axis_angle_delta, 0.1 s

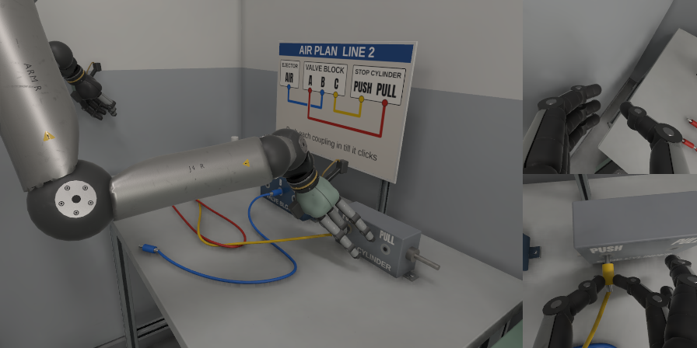R 510 -562 60, 48 -29 -83, -45 -89 5, 8, tips 0 -15 144, 23 78 145, 0 11 146, -23 77 145. L 578 275 213, 63 11 -77, 16 -99 -1, 24, tips 0 22 145, 23 -20 147, 0 -20 147, -23 -20 147. Base. Camera -153 -786 431, 80 50 -34, 53 -85 2

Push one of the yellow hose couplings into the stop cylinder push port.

right position: 0.7 -0.3 0.0; rotation: -0.65 -0.13 0.74 0.1; gripper: 0.0; thumb: 0.0 1.4 -0.6; index: 0.0 0.0 0.0; middle: 0.0 -2.1 -1.0; ring: 0.0 0.1 0.0
left position: 0.0 0.0 0.0; gripper: 2.5; thumb: 0.0 0.0 0.0; index: 0.0 0.0 0.0; middle: 0.0 0.0 0.0; ring: 0.0 0.0 0.0
base: 0.0 0.0 0.0
